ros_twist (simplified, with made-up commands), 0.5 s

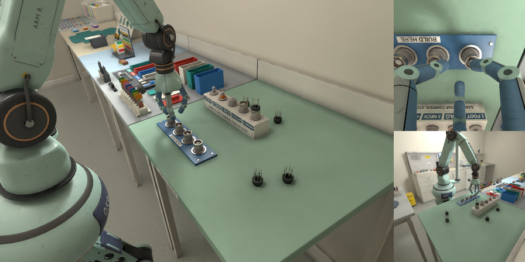R 309 249 66, 0 1 -100, 23 97 1, 37, tips 0 -27 146, 23 13 146, -22 13 146. Base. Camera 259 -559 497, 13 83 -54, 97 -22 -11

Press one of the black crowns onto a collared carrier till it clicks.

twist: {linear: {x: 0.117, y: -0.185, z: 0.028}, angular: {x: 0.00, y: 0.00, z: 0.00}}
gripper: {position: 0.037}
thumb: {thumb_x: 0.000, thumb_y: 0.000, thumb_z: 0.000}
index: {index_x: 0.000, index_y: 0.000, index_z: 0.000}
middle: {middle_x: 0.000, middle_y: 0.000, middle_z: 0.000}
cmd_vel: {linear: {x: 0.000, y: 0.000}, angular: {z: 0.000}}
